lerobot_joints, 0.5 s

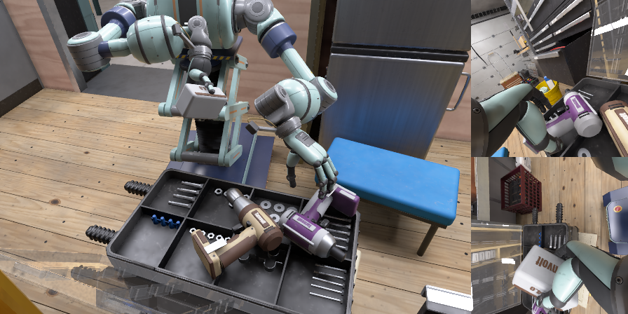R joints 91 1 -83 111 -135 99 51, 495 153 817, 79 58 -18, 15 -48 -86, 68, tips 16 9 125, 21 92 127, 3 92 125, -13 92 121. L joints 46 41 -28 96 8 -103 76, 627 429 682, 21 8 -97, -45 -88 -17, 62, tips 15 -8 124, 21 -86 126, 4 -85 125, -12 -85 121. Torso joints 105. Camera 1189 404 1252, -74 -19 -65, -20 98 -6
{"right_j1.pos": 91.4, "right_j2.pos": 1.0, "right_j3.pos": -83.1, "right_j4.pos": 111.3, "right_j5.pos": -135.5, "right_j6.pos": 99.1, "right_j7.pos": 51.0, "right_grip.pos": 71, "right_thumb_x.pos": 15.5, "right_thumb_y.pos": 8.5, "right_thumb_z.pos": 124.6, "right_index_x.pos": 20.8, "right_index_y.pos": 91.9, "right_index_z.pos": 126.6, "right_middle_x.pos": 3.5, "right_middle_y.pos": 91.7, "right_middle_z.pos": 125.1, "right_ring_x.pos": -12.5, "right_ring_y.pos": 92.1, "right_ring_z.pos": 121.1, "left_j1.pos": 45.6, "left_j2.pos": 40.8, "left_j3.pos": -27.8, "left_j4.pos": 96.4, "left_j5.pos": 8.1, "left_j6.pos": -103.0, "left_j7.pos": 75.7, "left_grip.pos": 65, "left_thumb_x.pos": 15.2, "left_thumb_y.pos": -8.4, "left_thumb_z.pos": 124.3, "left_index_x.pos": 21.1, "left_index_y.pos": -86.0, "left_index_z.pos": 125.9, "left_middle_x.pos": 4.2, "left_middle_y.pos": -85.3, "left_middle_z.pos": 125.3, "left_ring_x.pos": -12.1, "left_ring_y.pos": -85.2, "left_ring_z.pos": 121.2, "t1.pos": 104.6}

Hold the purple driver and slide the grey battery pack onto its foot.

{"right_j1.pos": 91.5, "right_j2.pos": 1.1, "right_j3.pos": -83.0, "right_j4.pos": 111.4, "right_j5.pos": -135.3, "right_j6.pos": 99.2, "right_j7.pos": 50.7, "right_grip.pos": 55, "right_thumb_x.pos": 17.3, "right_thumb_y.pos": 51.6, "right_thumb_z.pos": 113.7, "right_index_x.pos": 20.9, "right_index_y.pos": 72.9, "right_index_z.pos": 127.6, "right_middle_x.pos": 4.2, "right_middle_y.pos": 75.8, "right_middle_z.pos": 123.2, "right_ring_x.pos": -12.4, "right_ring_y.pos": 84.6, "right_ring_z.pos": 121.3, "left_j1.pos": 41.8, "left_j2.pos": 44.7, "left_j3.pos": -26.4, "left_j4.pos": 99.6, "left_j5.pos": 9.7, "left_j6.pos": -102.0, "left_j7.pos": 78.0, "left_grip.pos": 65, "left_thumb_x.pos": 15.3, "left_thumb_y.pos": -9.0, "left_thumb_z.pos": 124.4, "left_index_x.pos": 21.0, "left_index_y.pos": -86.2, "left_index_z.pos": 125.8, "left_middle_x.pos": 4.3, "left_middle_y.pos": -84.9, "left_middle_z.pos": 125.4, "left_ring_x.pos": -12.1, "left_ring_y.pos": -85.4, "left_ring_z.pos": 121.3, "t1.pos": 104.0}
